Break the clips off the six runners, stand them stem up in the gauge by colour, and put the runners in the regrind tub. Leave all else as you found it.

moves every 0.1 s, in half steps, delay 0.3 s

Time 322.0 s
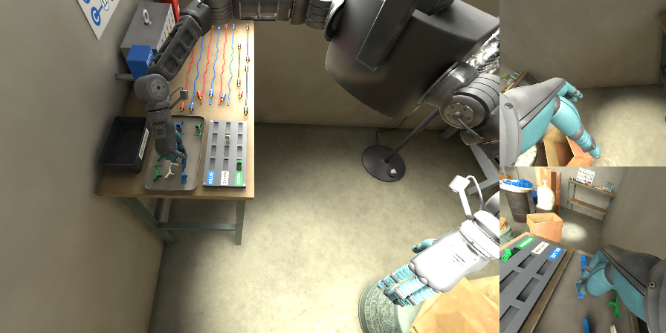C560 R455668355530595502495504400000t514537625i517550625m506544568r490542560e479601455 L585629268499600500578500562096t515512623i521394624m504394625r487393622e684622294

R500488506m500500499
R504468508t501510497i500498499r500500499
R522454522500504496500t502509497i500499499m500500498r500500498
R541454543500508492500t502507498m500500499r500500499e507470566 Le502500500
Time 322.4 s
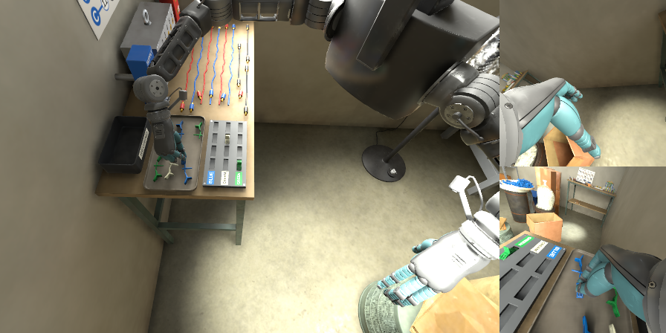C560 R454668355530595502495504400000t514538625i517551625m506544568r490542560e479601455 L585629268499600500578500562096t515512623i521394624m504394625r487393622e684622294

R563470565498512490500t502507498m500500501e513474590
R575484575498512488500t502508497m500500501
R575494575498512486500t502510497i500498499
R565496565498510488500i500497499m500500499r500500499
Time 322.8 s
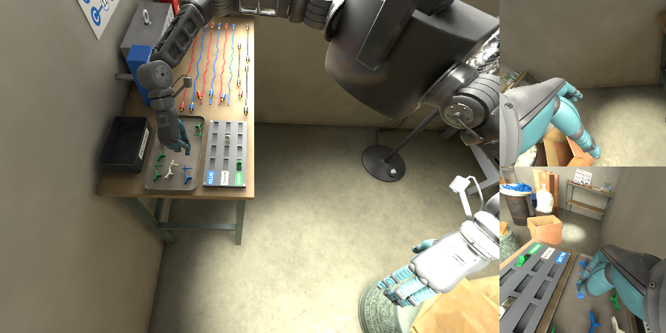C560 R462659363534594500490504401000t514538625i517551625m506544567r490542559e480596468 L585629268499600500578500562096t515512623i521394624m504394625r487393622e684622294

R545504543500508492500t503511496i501496498m500501498
R524512524500504494500t503512496i501495498m500500497r500501498
R510512508m500500497r500501498
Rt502508498i500498499m500500498
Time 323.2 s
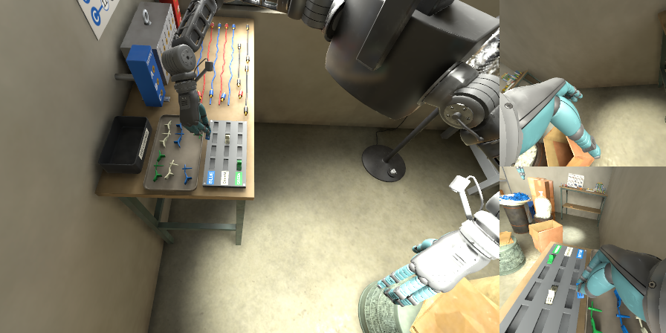C560 R475658375540592496484503401000t514538624i517551625m506544567r490542559e484596483 L585629268499600500578500562096t515512623i521394624m504394625r487393622e684622294

R500502500t502506498i500499499m500500501r500500501
Rm500500502r500499502
R500500500t502507498m500500503
Rr500499502
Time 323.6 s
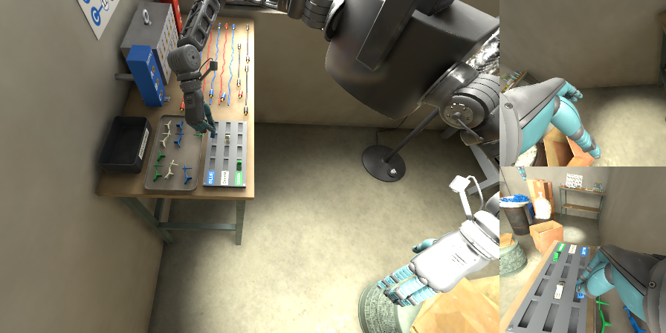C560 R477660377542591496483504402000t514538624i517550625m506544564r490543557e486597487 L585629268499600500578500562096t515512623i521394624m504394625r487393622e684622294

hold
hold
R500506500502502496500
R498512498504506490500
R498518498504508486500
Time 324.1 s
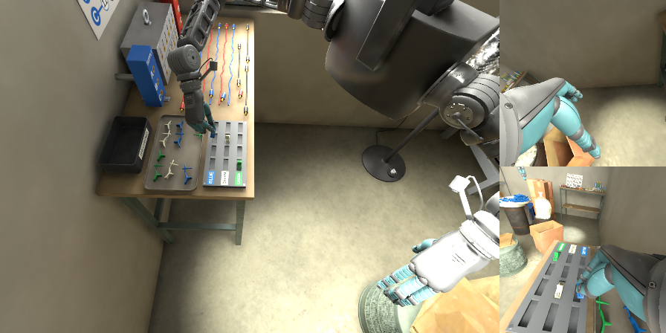C560 R477660377542591496483504402000t514538624i517550625m506544567r490541560e486597487 L585629268499600500578500562096t515512623i521394624m504394625r487393622e684622294

R498520498504508486500
R502524498504504490500
R504524498502502494500e494500490
R504518500
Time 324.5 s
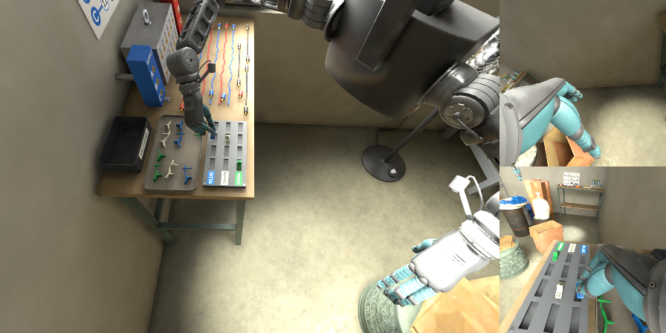C560 R477662377547588496480507402000t514538624i517550625m506544567r490541560e485598485 L585629268499600500578500562096t515512623i521394624m504394625r487393622e684622294

R502510500
R504506500
R506504500
R500506500500500492500
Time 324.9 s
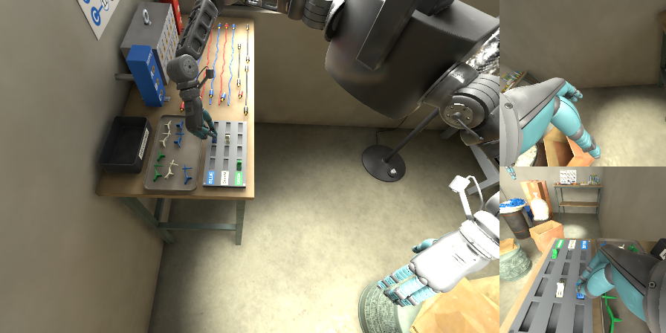C560 R478666377551586497478509403000t514538624i517550625m506544567r490541560e484598484 L585629268499600500578500562096t515512623i521394624m504394625r487393622e684622294

R496508500500500486500
R496508500500500488500
Rt502509497m500500501
hold
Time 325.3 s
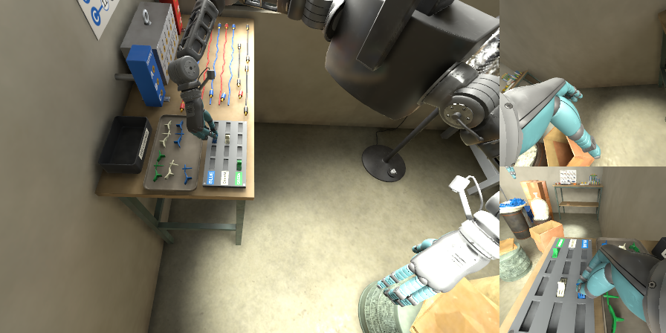C560 R478667377553585497478510403000t514538624i517550625m506544567r490541560e484599483 L585629268499600500578500562096t515512623i521394624m504394625r487393622e684622294

Ri500498499m500500499r500501499
R500500500t502511497i501497498m500500498r500501498
Rm500500497
Rr500500498
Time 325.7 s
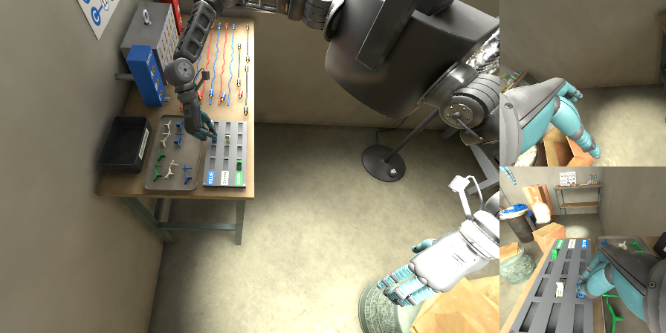C560 R477667377557582496479511403000t514538624i517550625m506544568r490541560e484600482 L585629268499600500578500562096t515512623i521394624m504394625r487393622e684622294

hold
Rt502509498i500497499
Rt501504499i500499500
Rt500499500i500501500r500500501
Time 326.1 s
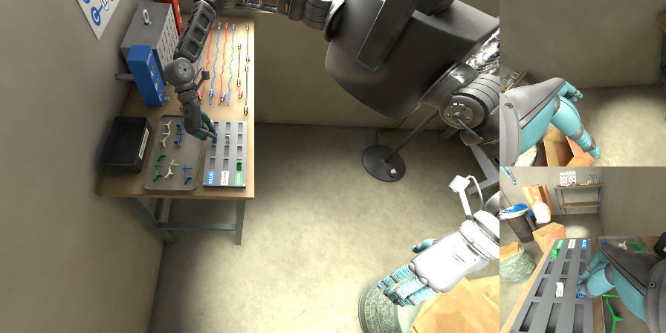C560 R477667377557582497479511403000t514538624i517550625m506544565r490542558e484600482 L585629268499600500578500562096t515512623i521394624m504394625r487393622e684622294

Rt500497500i500503501
Rt500495500i499504501
Rt501490499i498514500m500499504r500499503
Rt501493499i498513500m500500506r500499505
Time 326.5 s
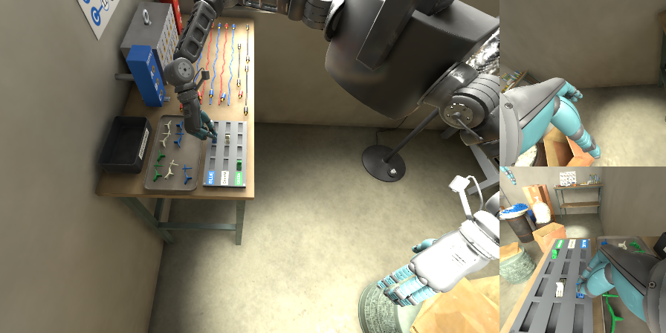C560 R477667377557582497479511403000t514537625i517551625m506544564r490542557e484600482 L585629268499600500578500562096t515512623i521394624m504394625r487393622e684622294

Rt501499500i499509500m500500504r500499505
Ri500501500m500500502r500499505
R502486500t500503500m500500502
R502468500t500502500i500498499
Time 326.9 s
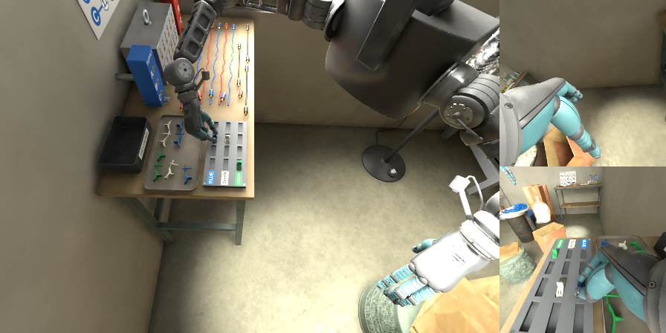C560 R477667377557582497479511403008t514529624i516561626m506544568r490541561e484600482 L585629268499600500578500562096t515512623i521394624m504394625r487393622e684622294

R482458498500498508500m500500502r500500501
R454460493500494518500m500500502
R430472489498490528500m500500502
R416486485498486534500m500500502
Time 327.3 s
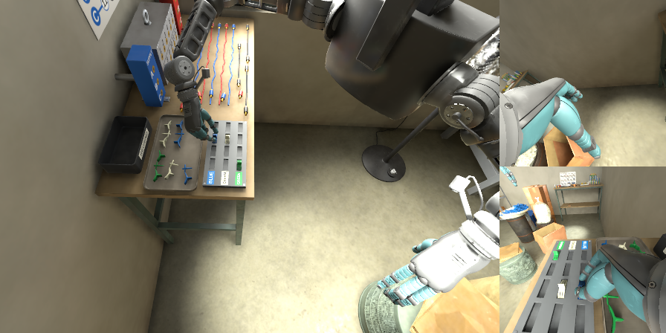C560 R478665377557582497479511403006t515531624i516562626m506544571r490540565e484599483 L585629268499600500578500562096t515512623i521394624m504394625r487393622e684622294

R410496485498486536500e488490464
R410498485500486536500e488490462
R418504487500488534500e490496466
R432512489500490530500e492502472
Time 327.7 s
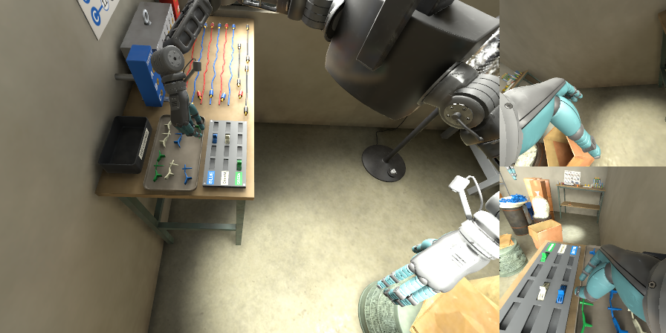C560 R465659375542591499483506402006t515532625i516562625m506544573r490540566e483597479 L585629268499600500578500562096t515512623i521394624m504394625r487393622e684622294

R458524495498494520500e496504484
R482528498
R496524500
R500510500500500500500
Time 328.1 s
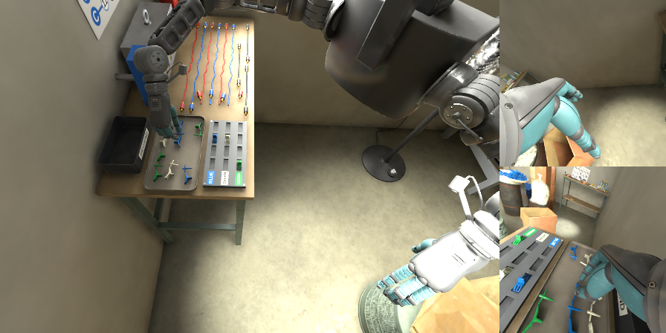C560 R447660372520598501491503400006t515532625i516562625m506544574r490540566e481596472 L585629268499600500578500562096t515512623i521394624m504394625r487393622e684622294

R500502500
R500502500
hold
hold
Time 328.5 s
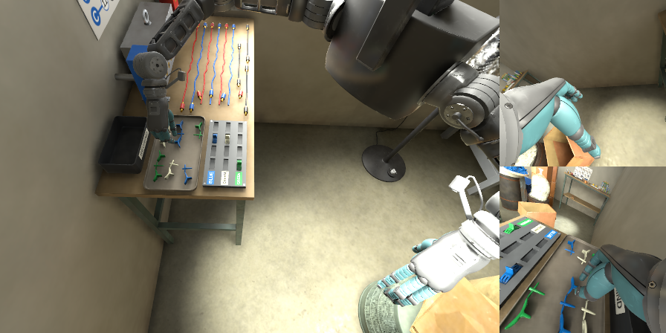C560 R445665372517599501492502400006t515532625i516562625m506544574r490540566e480597471 L585629268499600500578500562096t515512623i521394624m504394625r487393622e684622294

hold
R500512500
R500524502
R500530502
R502524500500498498500
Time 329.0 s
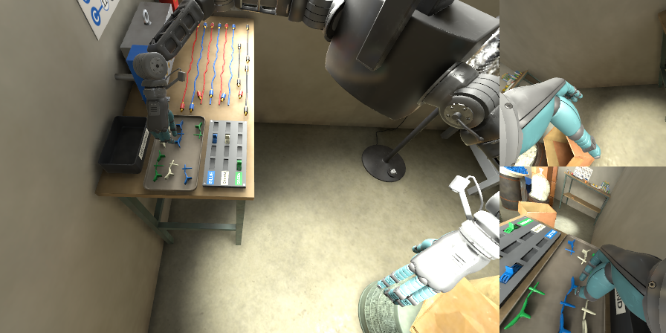C560 R445665372517599501493502400006t515532625i516562625m506544574r490540566e480597471 L585629268499600500578500562096t515512623i521394624m504394625r487393622e684622294

R500514500
R500506500
hold
hold
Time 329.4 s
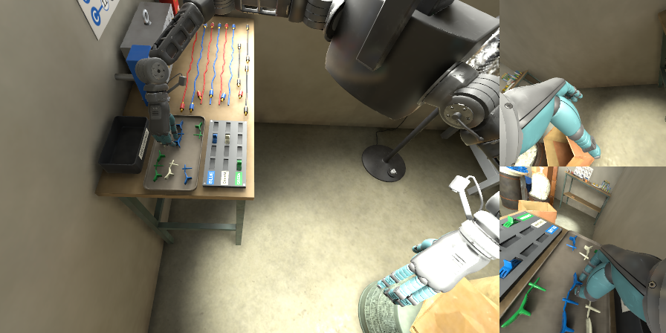C560 R445670372517599501493502400006t515532625i516562625m506544574r490540566e480600470 L585629268499600500578500562096t515512623i521394624m504394625r487393622e684622294

R500502500
R500504500
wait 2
Rt500505500i500496500
hold
Rt500506500i501495500
Rt500506499i501495500
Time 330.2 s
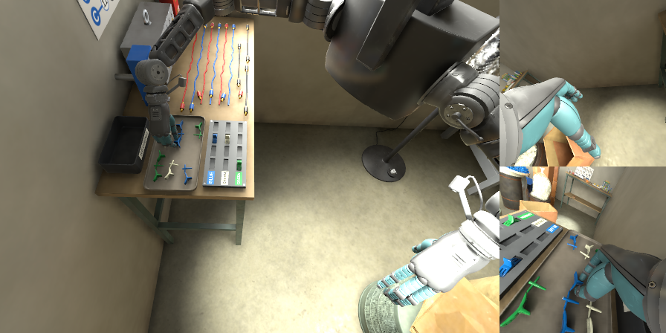C560 R445670372517598501493502400005t515532625i516561625m506544574r490540566e480600470 L585629268499600500578500562096t515512623i521394624m504394625r487393622e684622294

Rt499506499i500495500
Rt499506499i500495500
Ri500496500
Rt500503499i500497499
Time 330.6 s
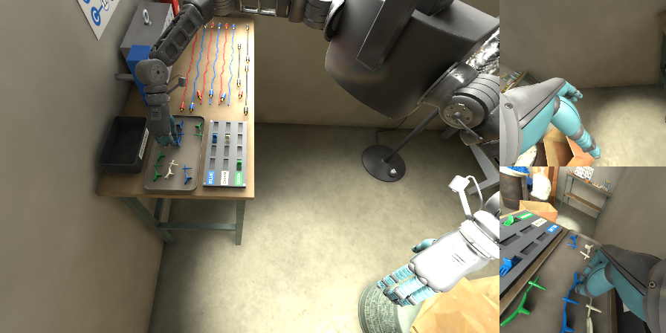C560 R445670372517599501493502400000t516537625i516556626m506544574r490540566e480600470 L585629268499600500578500562096t515512623i521394624m504394625r487393622e684622294

Rt501507498i502493497m500500498r500500498
Rt501509497i502491496m500500497r500500497
Rt501510497i502490497m500500497
R502500500500500504500m500500497r500500497
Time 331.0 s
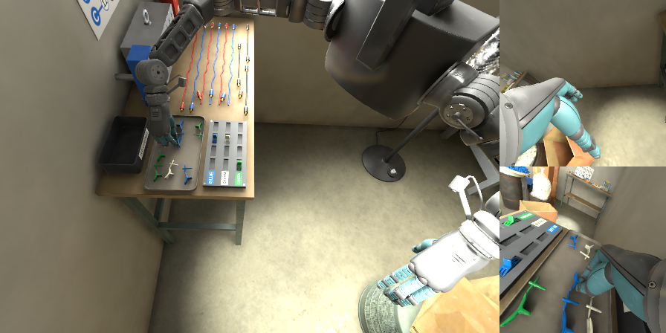C560 R445670372517599501493502400000t515539625i516554626m506544574r490540566e480600470 L585629268499600500578500562096t515512623i521394624m504394625r487393622e684622294

R504492500500500510500m500500497r500500497
R506482500500500516500
R506474500498500520500t501507498i500493498m500500497r500500497
R506472500498500522500t501504498i500496498m500500497r500501498
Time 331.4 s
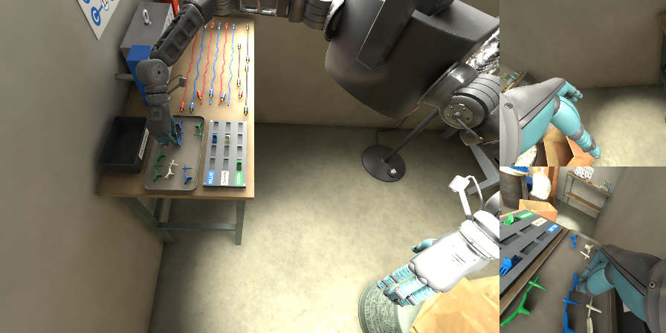C560 R445670372515599501493502400000t515540624i517553626m506544570r490540562e480600470 L585629268499600500578500562096t515512623i521394624m504394625r487393622e684622294

R508476500500500524500
R512482496500500528500t501505498m500501500r500501500
R516490492498500534500t501507498i500498499m500500501r500500501e506476516
R520496490498500536500
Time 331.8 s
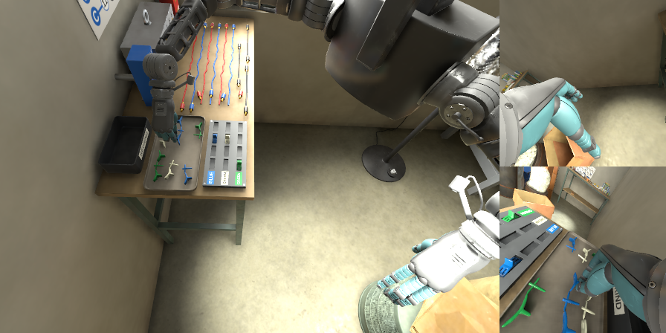C560 R445666372501600500493500400000t515538625i517552626m506544566r490541559e481597474 L585629268499600500578500562096t515512623i521394624m504394625r487393622e684622294

R522498488498500536500
R522500486498500536500
R520500486498498538500
R520502488500498538500
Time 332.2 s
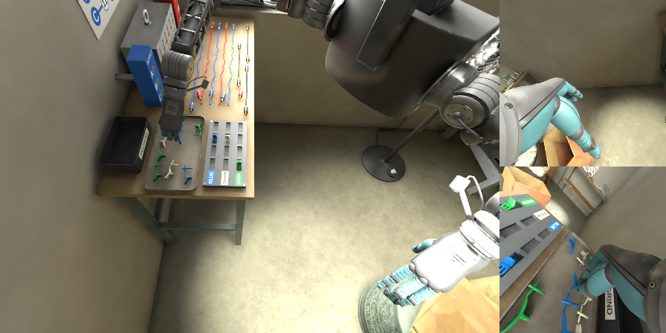C560 R448663370475597499493497400000t515537625i517550625m506544567r490541560e483592478 L585629268499600500578500562096t515512623i521394624m504394625r487393622e684622294

R520502488500500538500
R520500486498500538500
R520500486496500538500
R518502488498500538500e494520484
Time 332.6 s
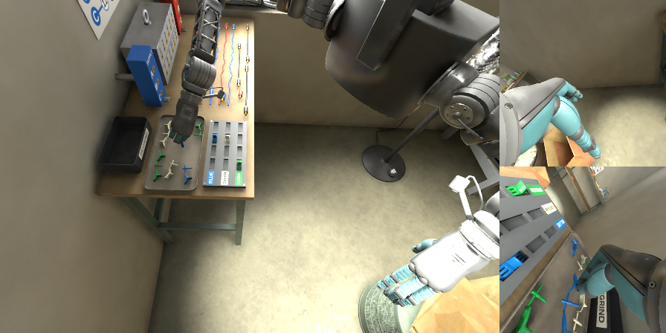C560 R451663368450587498495495400000t515537625i517550625m506544567r490541560e483594478 L585629268499600500578500562096t515512623i521394624m504394625r487393622e684621294

R518502486498500538500e494518478 Le502500500
R516504486498500536500
R514510490498500530500
R510518494500500520500
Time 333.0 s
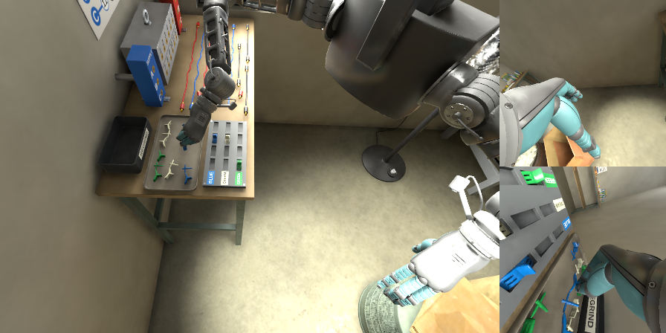C560 R454663365429570496497491400000t515537625i517550625m506544567r490541560e482598476 L585629268499600500578500562096t515512623i521394624m504394625r487393622e684621294

R504526498
R500526498
R498520500
R500514500
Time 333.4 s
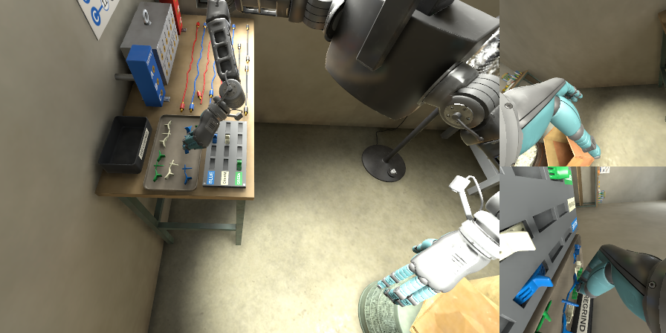C560 R456665363420559495498490400000t515537625i517550625m506544567r490541560e481602473 L585629268499600500578500562096t515512623i521394624m504394625r487393622e684621294

R506512500500500500500
R508512500t504509497m500500501
R510508498t504510497
R508506498t504511497i500497499m500500499r500501499
